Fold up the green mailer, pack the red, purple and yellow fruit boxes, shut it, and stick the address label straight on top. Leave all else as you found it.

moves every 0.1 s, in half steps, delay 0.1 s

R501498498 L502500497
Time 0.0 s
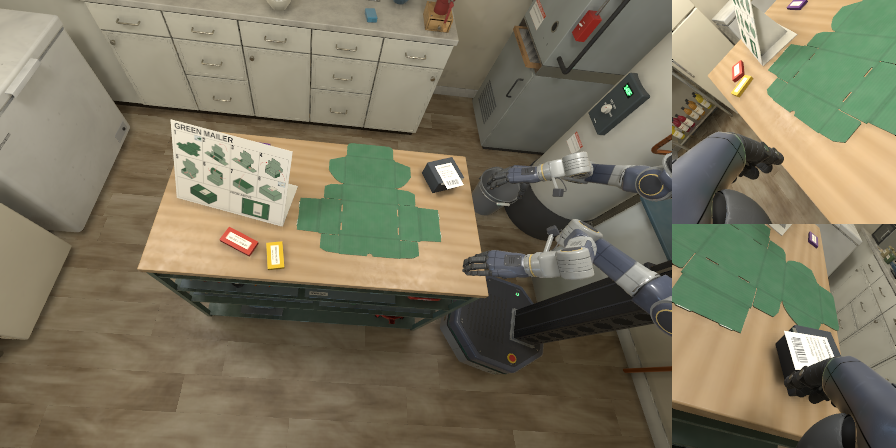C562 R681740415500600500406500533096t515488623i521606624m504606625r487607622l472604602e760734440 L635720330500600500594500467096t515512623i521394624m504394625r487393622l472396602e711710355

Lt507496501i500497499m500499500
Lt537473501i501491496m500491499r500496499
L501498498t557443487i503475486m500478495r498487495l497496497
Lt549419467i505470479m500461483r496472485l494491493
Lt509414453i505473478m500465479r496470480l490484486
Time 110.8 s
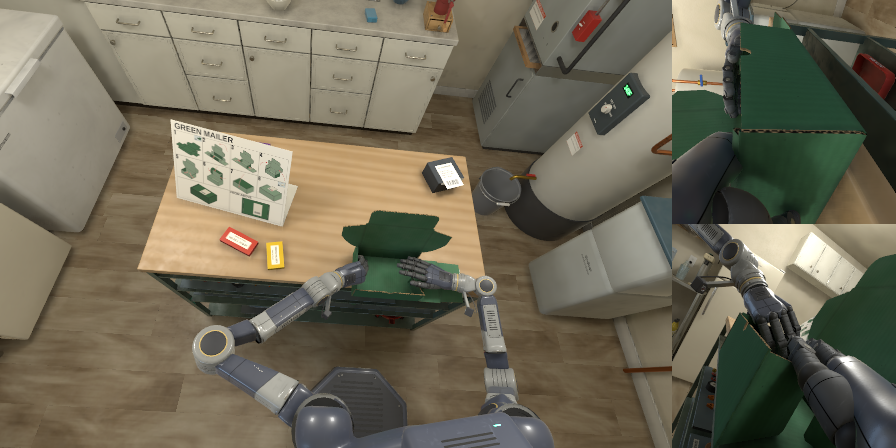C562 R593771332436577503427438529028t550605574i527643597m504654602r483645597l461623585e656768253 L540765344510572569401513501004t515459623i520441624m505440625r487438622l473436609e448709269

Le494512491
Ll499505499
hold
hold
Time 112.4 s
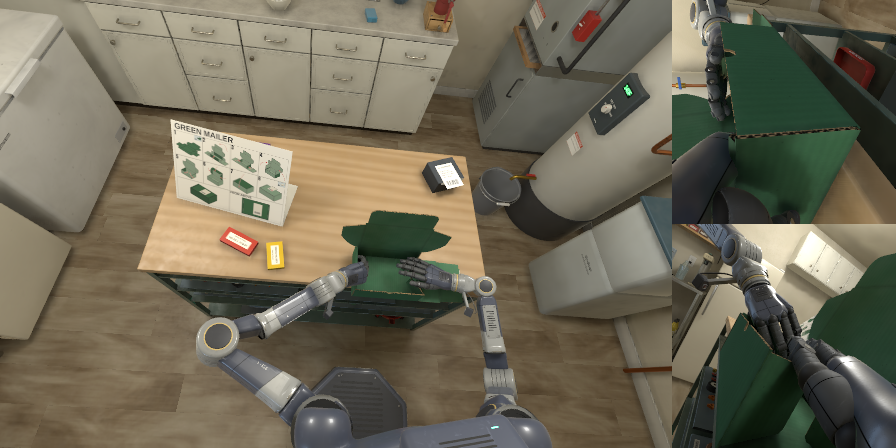C562 R593771332436577502427438530028t550605574i527643597m504654602r483645597l460621586e656769253 L540765344502571570400501502003t514459623i521440624m505440625r488439621l471439609e451702273

hold
L497522501
Rl498492508
hold
L497526501504500505500
Rl498491509 L498532499503502509500
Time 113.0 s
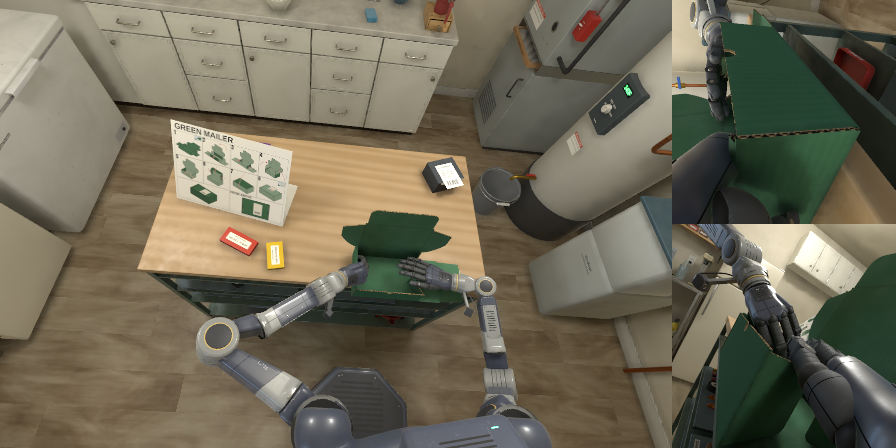C562 R593771332436577502427438530028t550605574i527643597m504654602r483645597l460622585e656769253 L540765344502572570400501502003t514459623i520441624m504440624r487439622l472439609e451702273

L498534499502502511500
L497532501502500508500
hold
hold
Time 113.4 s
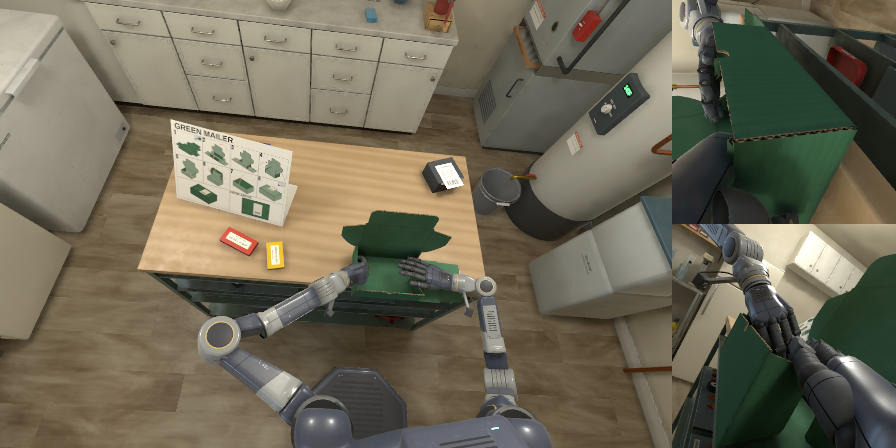C562 R593771332436577503427438530028t550605574i527643597m504654602r483645597l460622585e656769253 L540766344499571570400497502003t513459623i520441624m504440624r487440621l472440609e452702274

Rl499492508 L497538501
L497542501
L497542501
hold
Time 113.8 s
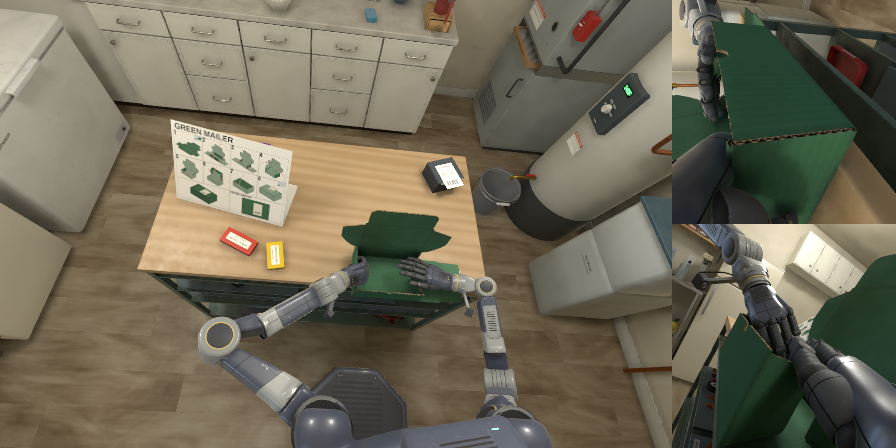C562 R593771331436577503427438530028t550605574i527643597m504654602r483645597l460622586e656769253 L540766344499571570400497502003t512459622i520441624m504441624r487440621l472440609e451703274

hold
L498534503504502508500t506476489i500509497m500506498
L499528502506502513500t502491497i500503499m500502499r500501500
L501522503506502513500t500501500i500499500m500499500r500499500l500499500
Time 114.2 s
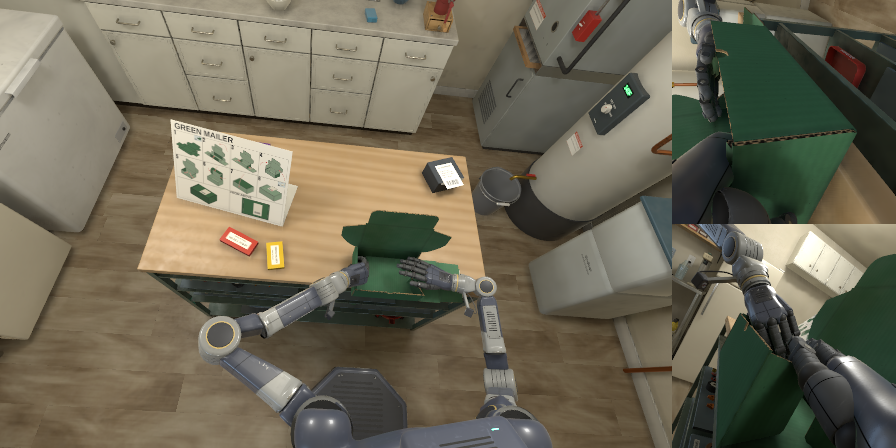C562 R593771331436577503427438530028t550605574i527643597m504654602r483645597l460622586e656769253 L540766344498572569400495501004t511459622i520441624m504441624r487440621l472441609e452703275

L502516504504502512500t501502500i500498500m500498500r500497500l500497500
Rl499493508 L501508506506502513500t501502499i500496500m500496500r500495500l500496500
L499500504507502512500t501502499i500496500m500495500r500495500l500495500
Rl498492508 L501494503505500511500i500497500m500498500
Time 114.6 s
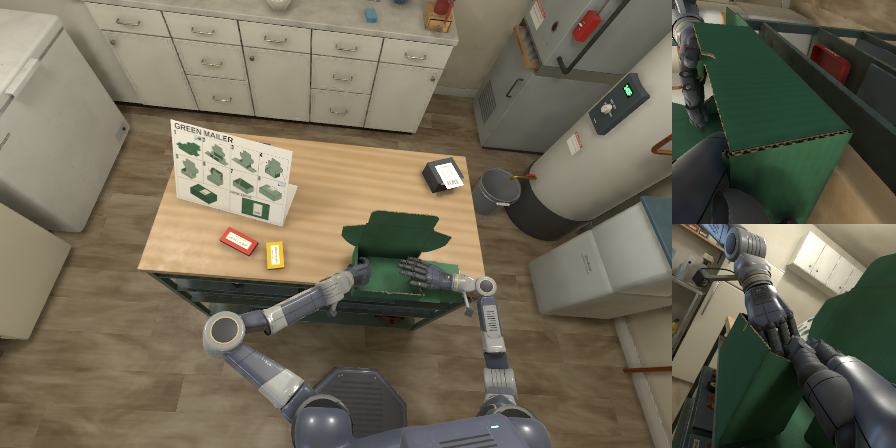C562 R593771332436577503427438530028t550605574i527643597m504654602r483645597l461624584e656769253 L541767343492571570401486502011t511464623i520438624m504439624r487438621l472438609e454703277

Rt501500500 L503490502505500511500t501501500
L502492501503500507500m500501500
Rl496491508
L500500500t500499500
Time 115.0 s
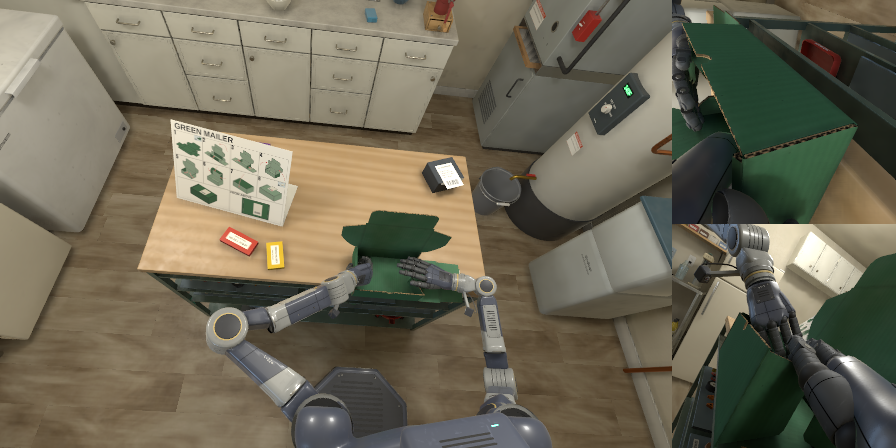C562 R593771332436577503427438530028t551606574i527643597m504654602r483645597l462623585e656769253 L541765344487569571402480502016t512466623i520434624m504436624r487435621l472435609e455701279

Rt500499501l496492508
Li500502500
Rl496492508 Li500503499
hold
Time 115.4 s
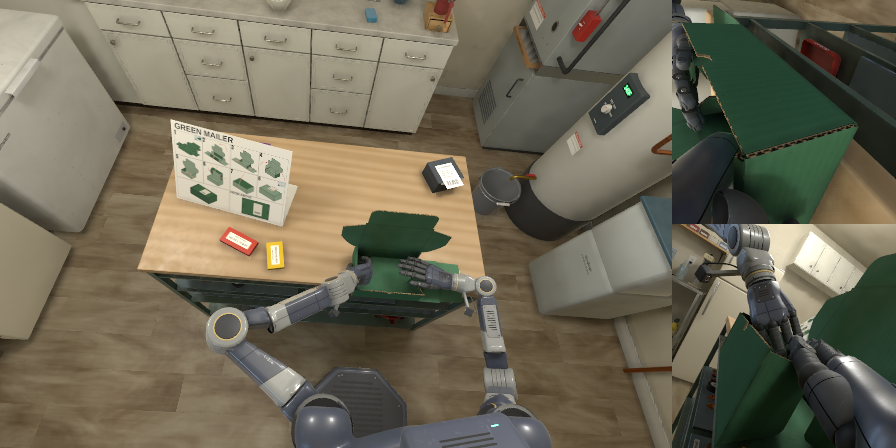C562 R593771332436577503427438530028t550606574i527643597m504654602r483645597l461623585e656769253 L541765344487569571402480502015t512466623i520434624m504437624r487435621l472435609e455701279

Lt503502502i501497501m500501502r500503500l500503500
Lt503500502m500502502r500504500l500505500
Li501496501m500503501r500504500
Rt501499502 Lt501500500i500499500m500501499
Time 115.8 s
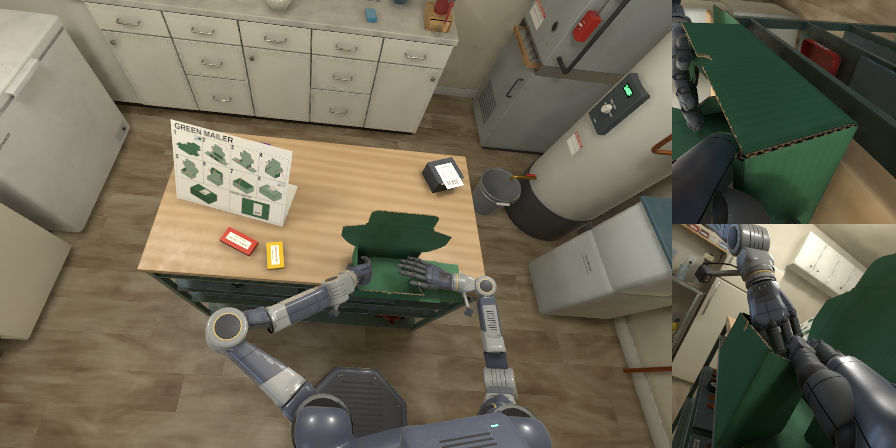C562 R593771332436577503427438529028t550606574i527643597m504654602r483645597l460623585e656769253 L541765344487569571402480502017t514467624i521432625m504437626r487437621l472437609e455701279

Lt501490497i500505499m500503498l500499500
Lt502479491i499512497m500506497
Lt503470486i499517495m500510496
Rl497491509 Lt504472486m501510496
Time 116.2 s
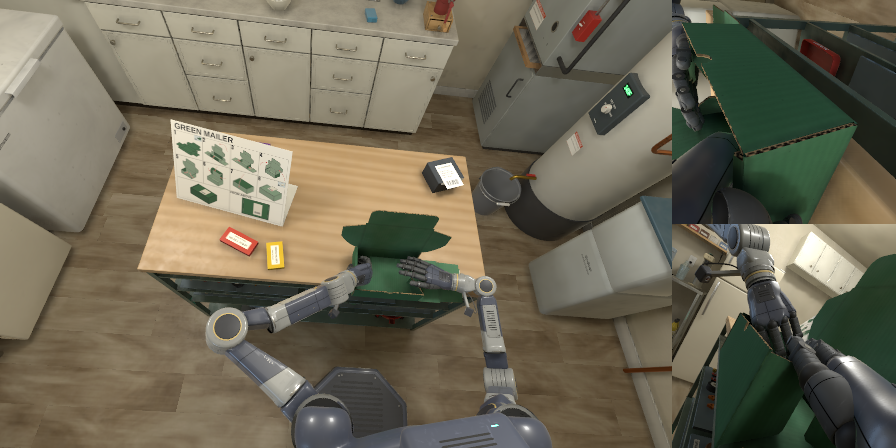C562 R593771332436577503427438529028t551605575i527643597m504654602r483645597l460623585e656769253 L540765344487569571402480502009t515461623i521436624m504439625r487439621l472438609e455701278

Lt504474486i500512496m501509496
Lt504473486i500513496m501511496r500502500l501501500
Rt500499500l498490509 Lt503473486
hold
Rl498491509
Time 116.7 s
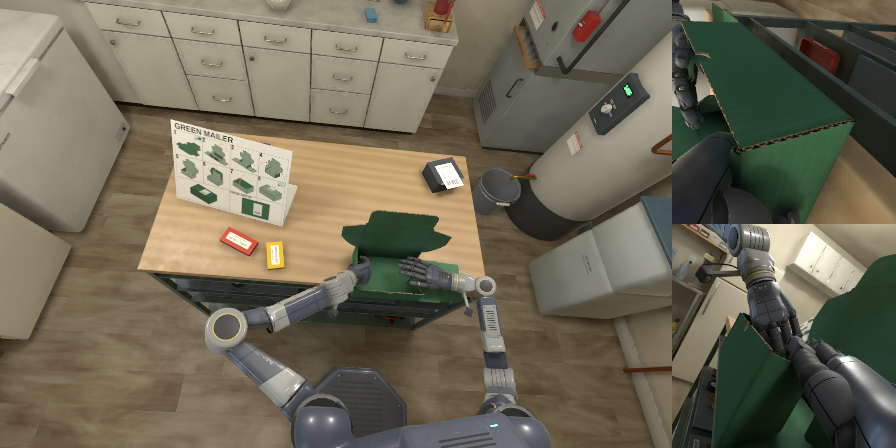C562 R593771332436577503427438529028t550605575i527643597m504654602r483645597l460623585e656769253 L540765344487569571402480502004t515459622i521439624m504441624r487441621l473439609e455701278

Rt502500501l497491509
Rt504499501l498491509
Rt501500501l498491509
Rt500499500 L504500498499500490500
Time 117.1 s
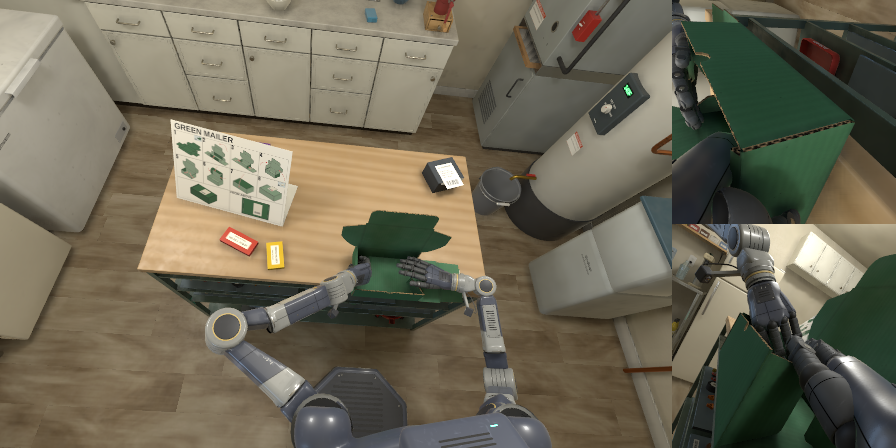C562 R593771332436577503427438529028t552605575i527643597m504654602r483645597l460623585e656769253 L540765344487569571402480502004t515459622i521439624m504441625r487441621l473439609e455701278

L501498498500500478500
Rt501499500 L501498498499502473500
Rt501499501 L498496499499502473500m500511495r501505498
L500496500498500474500
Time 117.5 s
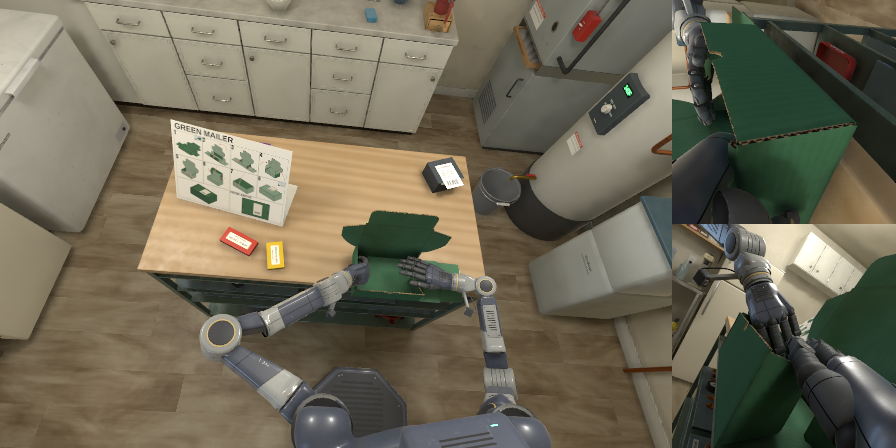C562 R593771332436577503427438529028t550605574i527643597m504654602r483645597l460623585e656769253 L540765344496570571400492503003t515459622i521440624m505440625r487440622l473439609e452704274

L500496500499500476500t502476488i500510496m500511495
Rt500500501 L498494499501500477500t503472486i500510496l500501500
Re497498501 L500494500502500479500m500512494e487522479
L499494502503500485500t504472485e488524482
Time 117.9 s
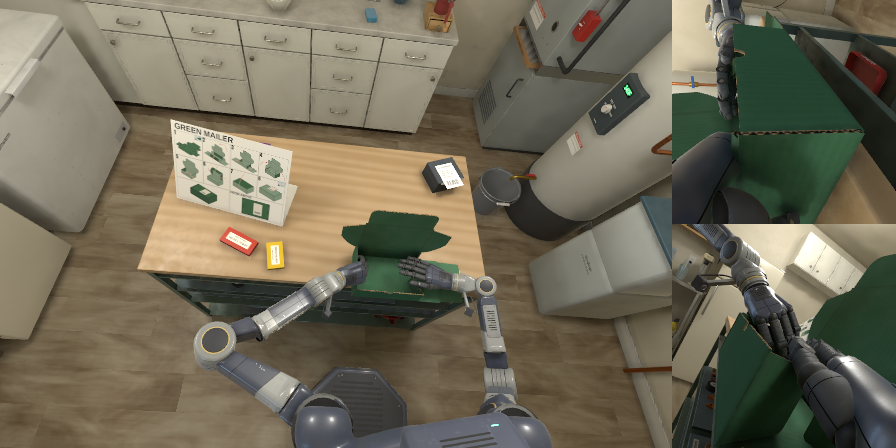C562 R593771332436577503427438529028t550605574i527643597m504654602r483645597l461623585e656769253 L540765344508572569400509502004t514460623i521441623m504440625r488439622l473437609e449706270

Rt501499500 Lt504471485i499507497m501511494l500504499
Lr500508497
hold
Ll499505499
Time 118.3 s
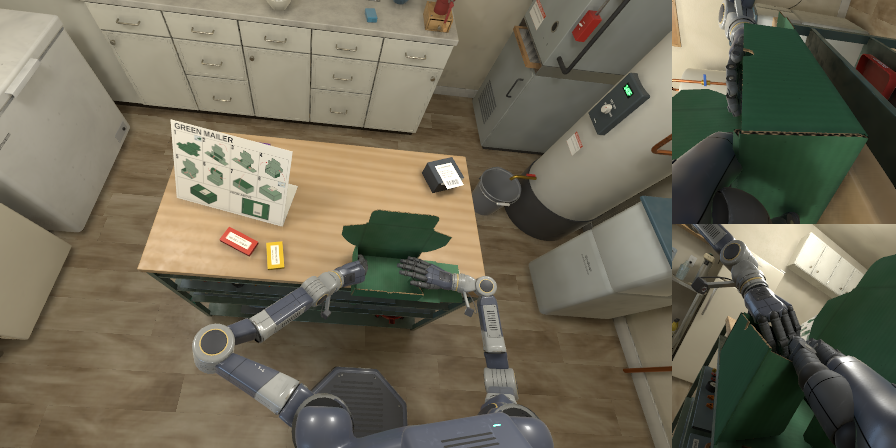C562 R593771332436577503427438529028t549606574i527643597m504654602r483645597l461623585e656768253 L540765344511571569401514502004t514460623i521442623m504440625r488438622l473436610e448706269

hold
L499496497
Rt503499501 L499498497505502503500e502498501
Rt502499501 L499500497505502511500r501509496e504492505
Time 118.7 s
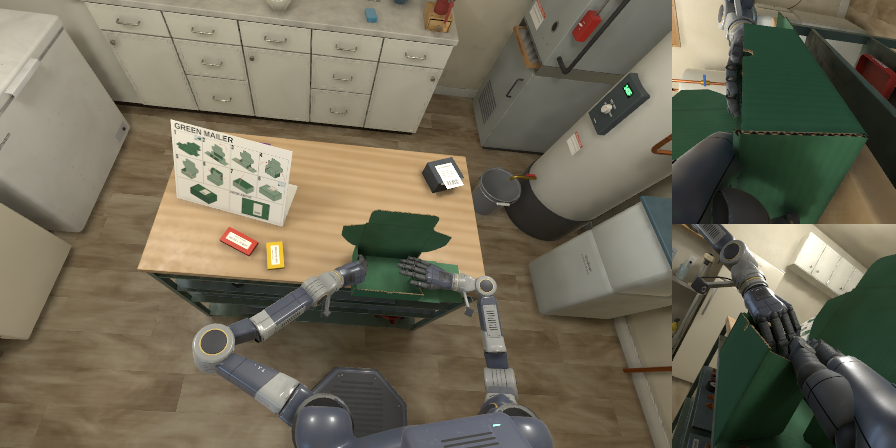C562 R593771332436577503427438529028t549605574i527643597m504654602r483645597l461623585e656768253 L540765344511571569401513502004t514460623i521442623m505440625r487438622l473436610e448706269

Rt502499501 L501500498504500515500t504472485e504500508
Rt501499501l497490509 L501502498503500517500l500504499
L498506499503500509500t504473486i499509497r501507497
Rl496491508 L498512499
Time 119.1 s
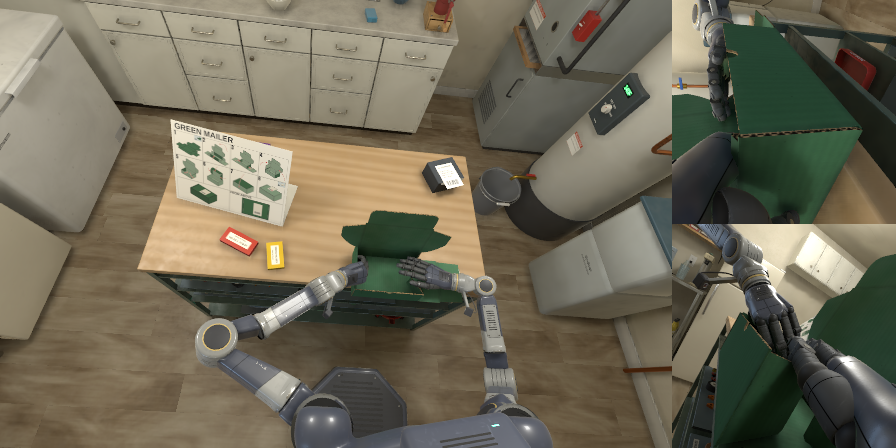C562 R593771332436577503427438529028t550605574i527643597m504654602r483645597l461622586e656768253 L540765344502571570400501503003t514459622i521440623m505440625r488440621l473439609e450704272

L498518499502500501500
L497522501
L497524501t506471484i500511495m500509496r500504499
hold
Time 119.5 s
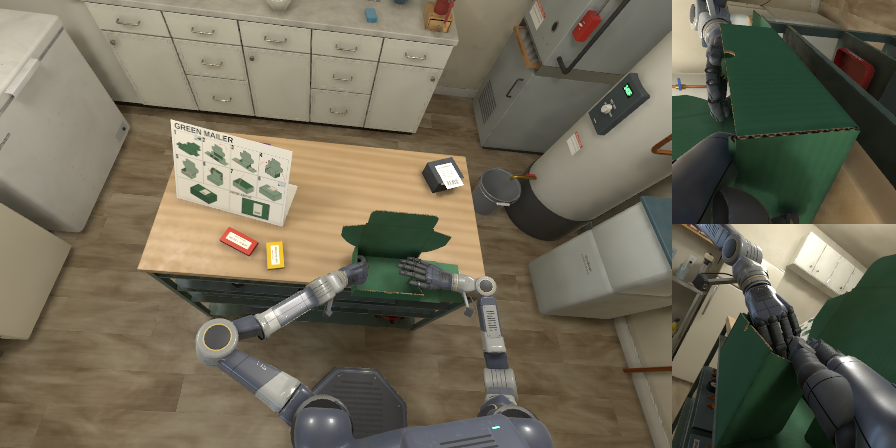C562 R593771332436577503427438529028t549605574i527643597m504654602r483645597l460621586e656768253 L540765344502571570400501503003t513459622i520441623m504441625r488440621l472440609e450704273

Rl498492508 L497522501
hold
Rl498492508
Rl498492508 L498528499503500507500
L500532500502500511500
Rl499492508 L499534502502500511500
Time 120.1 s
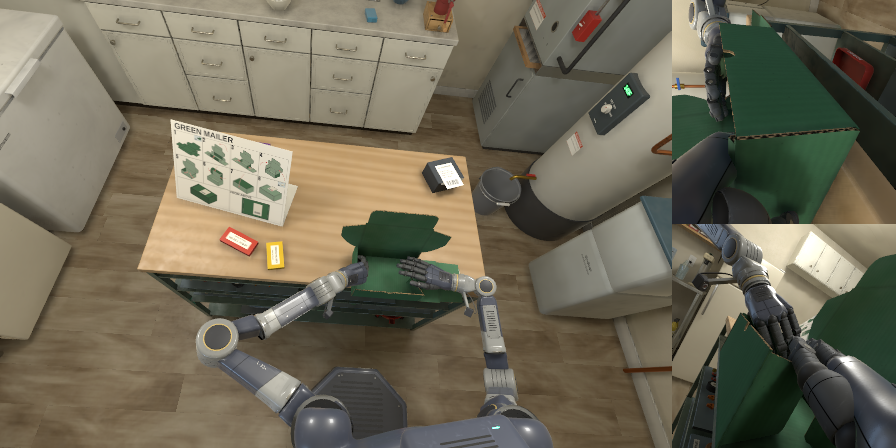C562 R593771332436577503427438529028t549605574i527643597m504654602r483645597l460623585e656768253 L540765344501571570400500502003t513459622i520441623m504441625r488440621l472440609e450704273

hold
L497532501
hold
hold
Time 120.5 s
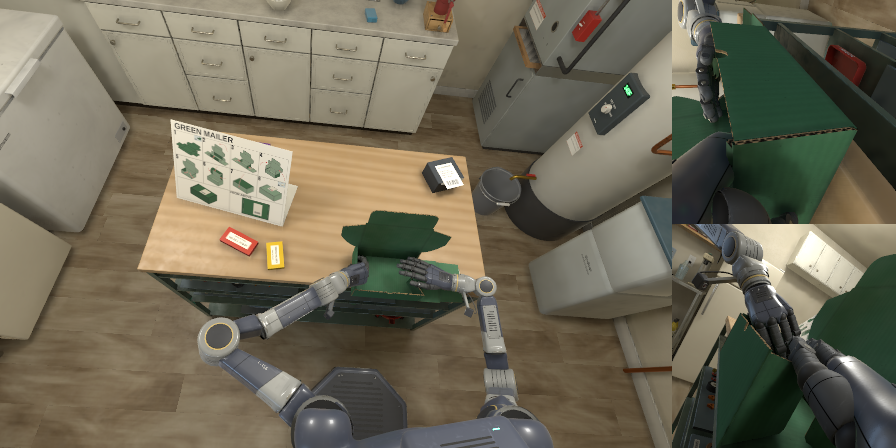C562 R593771331436577503427438530028t549605574i527643597m504654602r483645597l460623585e656768253 L540766344499571571400496502003t513459622i520441623m504441625r488441621l472441608e451705274

L497538501
L497542501
L497542501
hold
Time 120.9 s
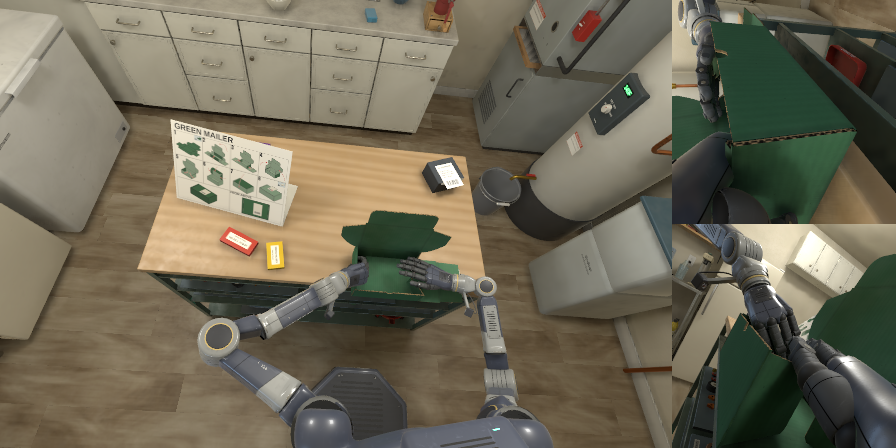C562 R593771331436577503427438530028t549605574i527643597m504654602r483645597l460623585e656768253 L540766344499571570400496502003t512460622i520441623m504441624r488441621l472441608e451706274

Rl499493507
hold
Lt506477489i500508497m500507497
L498534503503502507500t502492497i500503499m500502499r500501500
L501528503504502512500t500501500i500499500m500499500r500499500l500499500
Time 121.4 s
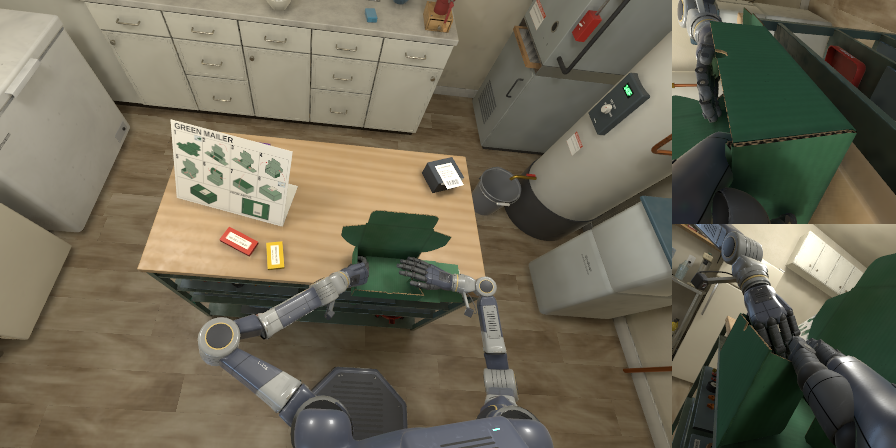C562 R593771331436577502427438530028t549605574i527643597m504654602r483645597l461623585e656768253 L540766343498572570400496502004t511460622i520441623m504441624r488441621l472441608e451705274

L499520504506502513500t501501500i500498500m500497500r500497500l500497500
L498512506507502512500t502501500i500496501m500496501r500495500l500496500
Rl497493507 L498504506508502510500t502500499i500496500m500496500r500496500l500496500
L499498504507500512500i500498500
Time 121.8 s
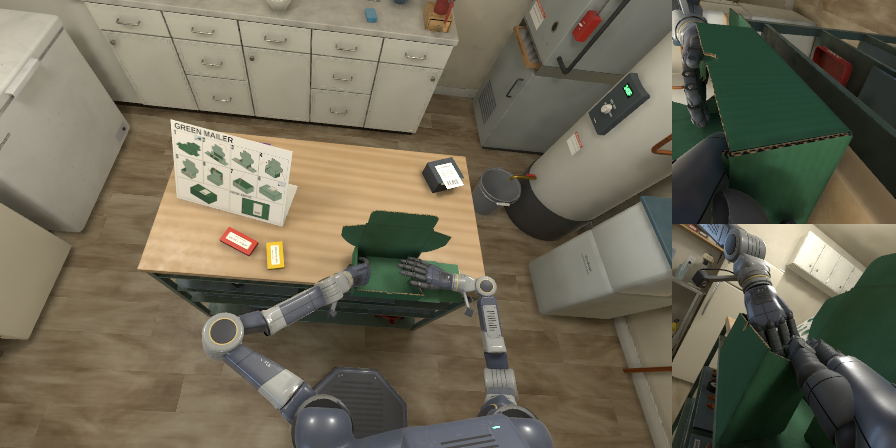C562 R593771332436577502427438530028t550605574i527643597m504654602r483645597l461623585e656768253 L541767343493572569401488503010t510465623i520439623m504439624r488438621l472438608e453704276

L502494504507500512500i500502500r500499500
L503490502505500511500t501500500
Li500504499
Rl496493507 L502496501i500504499
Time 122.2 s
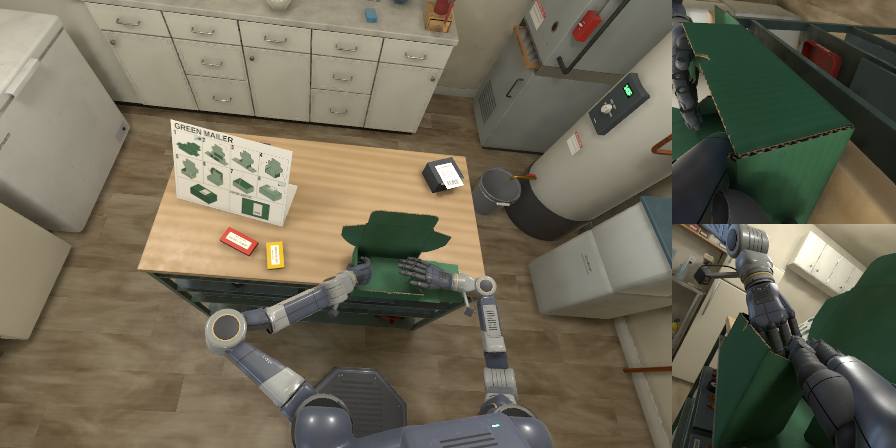C562 R593771332436577502427438530028t550605574i527643597m504654602r483645597l461623585e656768253 L541766344488570571402480502013t511465622i520437624m504436624r488436621l472436608e455703278

Li500504499
Li500504499
hold
Lt499499500
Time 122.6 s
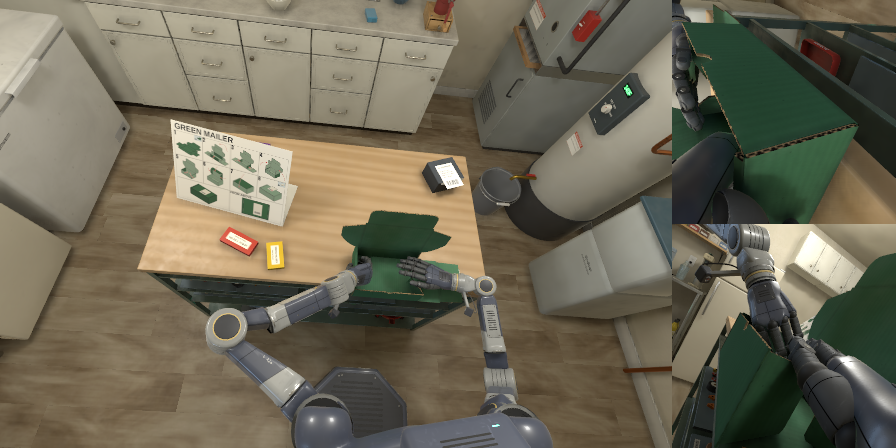C562 R593771332436577502427438530028t550605574i527643597m504654602r483645597l461623584e656768253 L541765344487569571402480502013t512466622i521439623m504436624r488436621l472436608e455702278

Rl496492508 Lt503505502i500495502m500502501r500503500l500503501
Li500493502m500503501r500504500
Lm500504501r500504500l500504500
Lm500505500r500504500l500505500
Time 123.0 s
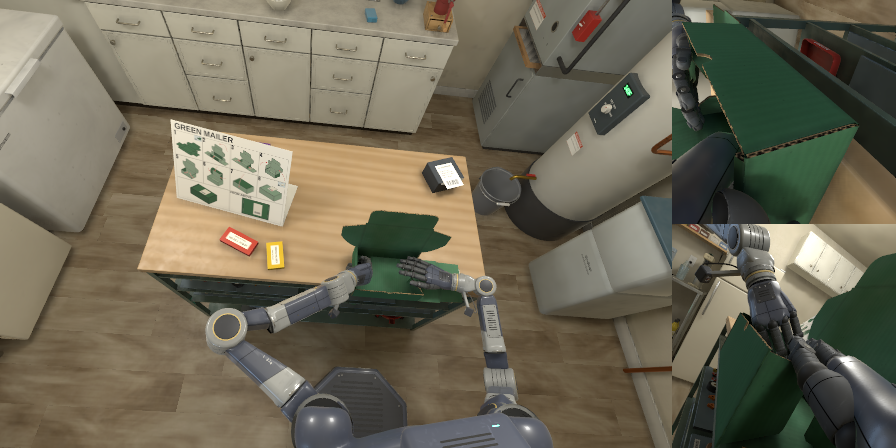C562 R593771332436577502427438530028t550605574i527643597m504654602r483645597l460623584e656768253 L541765344487569571402480502018t514469624i521435625m504438625r488438621l472438609e455702278

L500502500t501490497i500505499m501502498r500501500l500499500
Rl497491509 Lt502482495i500509498m501504498l500498500
hold
Lt501488496i500506498m500505498
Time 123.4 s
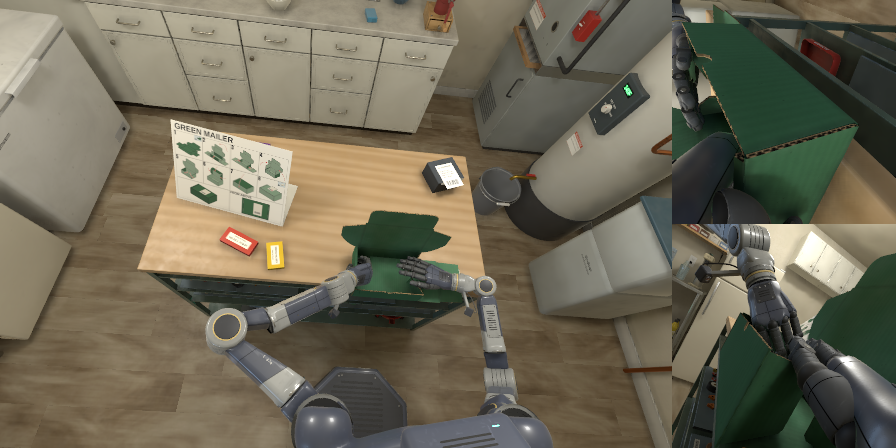C562 R593771332436577502427438529028t550605574i527643597m504654602r483645597l460623584e656768253 L541765344487569571402480502010t515463622i521437624m504439625r488441621l472439609e455702278

Lt502487494i500506498m500505497
Lt502483493i500508498m500506497
Rl497491509 Lt503480491i500509497m500507497
Lt503477489i499511496
Lt504474486i499513495m500508496
Lt504475487
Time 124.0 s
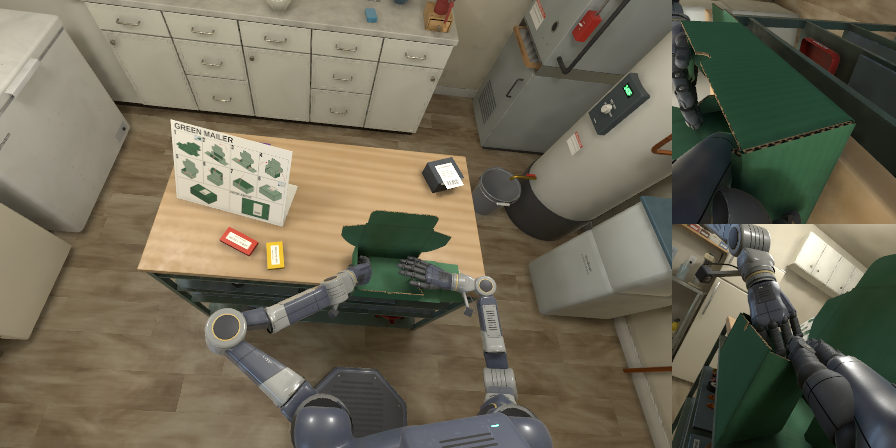C562 R593771332436577503427438529028t550605574i527643597m504654602r483645597l460623585e656768253 L540765344487569571402480502004t515460622i521440624m504441624r488441621l472439609e455702278

Lt504473487i500515495m501511496r500503500l500503500
Lt504473486
Rl498490510 L504500498499500490500t504472486i500516494
L501498498498500477500
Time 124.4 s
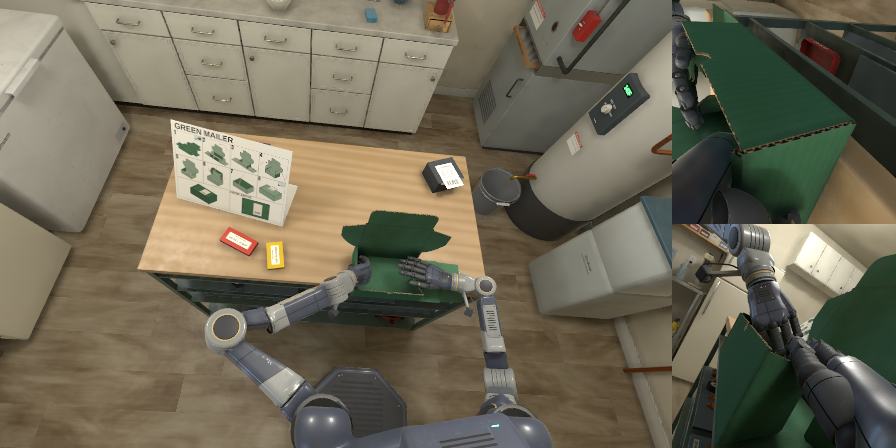C562 R593771332436577503427438529028t550605574i527643597m504654602r483645597l460623585e656768253 L540765344488569571402481502004t516460622i521440624m504442625r488443621l472441609e455702278

L498498499499502473500t504471485i499515494r501505498
L498498499499502473500
L498496499499500476500e486504478
L498496499501498477500i499513494m500512494l501502500
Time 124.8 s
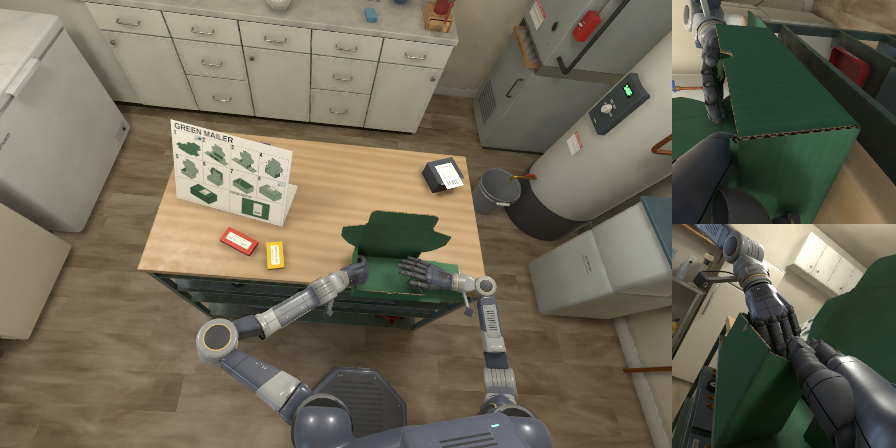C562 R593771332436577503427438529028t550605574i527643597m504654602r483645597l460623585e656768253 L540765344502571570400500503003t515460622i521442624m504441625r488441622l472441609e450706273

Rl498491509e497500501 L497496501501498477500e487512479
L497494501500500478500
Li499510496l501506498
Rl497491509 L499496502503500492500
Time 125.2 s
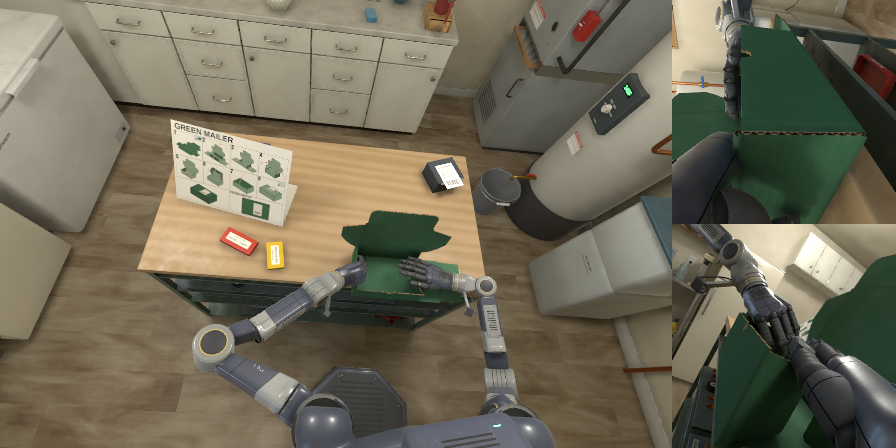C562 R593771332436577503427438529028t550605574i527643597m504654602r483645597l460623585e656768253 L540765344511571569401513502003t514461623i521443623m503442625r488440623l473438610e448707269

L499496502
Rl497490509
Lr500509496l500506499
hold
Lt505477490i500507498m501509496r500507497l500505499
L501496503505500503500t502492497i500502499m501503499r501502499l500502499
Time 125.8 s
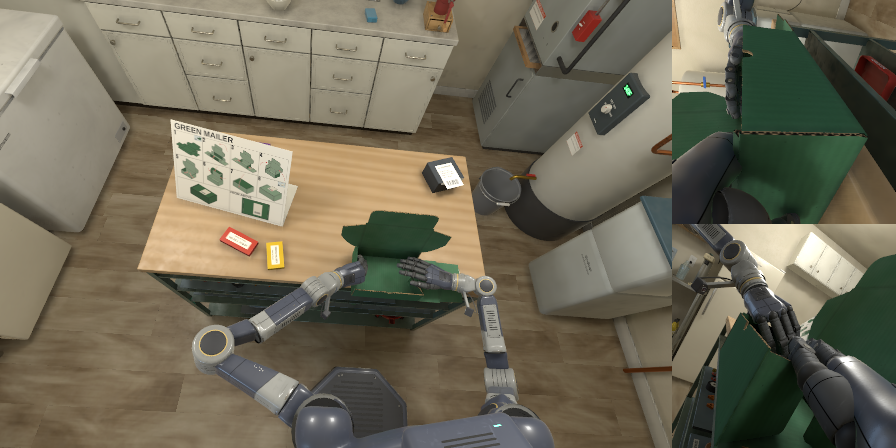C562 R593771332436577503427438529028t550605574i527643597m504654602r483645597l461622586e656768253 L540765344512571569401514502003t514461623i520443623m503442625r487440623l472438610e448708269

L503498502504502512500t500501500i500499500m500499500r501499500l500499500
L504500501503504517500t500502500i500498500m500498500r501498500l500498500e515464517
L503502502503504517500t499503500i500497500m499497500r500496500l500496500
L503504502t499503500i500497500m500496500r500495500l500495500
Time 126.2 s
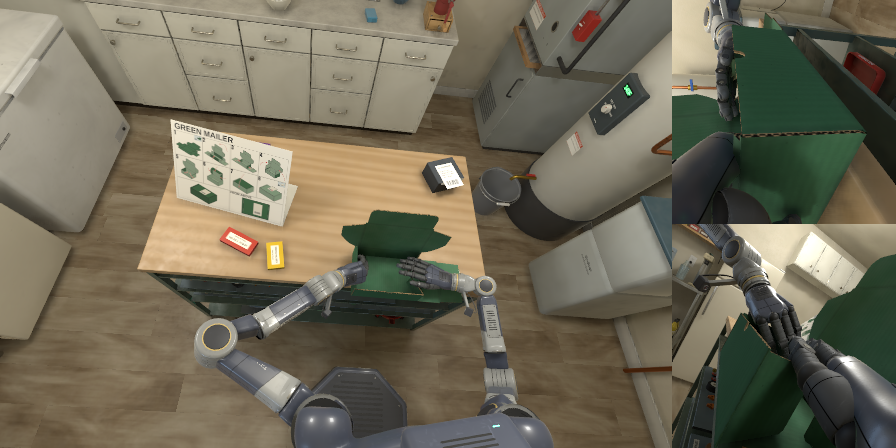C562 R593771332436577503427438529028t550605574i527643597m504654602r483645597l461622586e656768253 L540765344506571570400505504008t514463623i520441624m503440626r488439623l473437610e450701272

Rl497492508 Lt500512501i500489501m500492500r500492499l500492499
L499502502t501513501i500487501
Rl497492508 Lt501509501i500487501r499496499
Rl497492508 Lt501502500i500492500m501498499r499499500
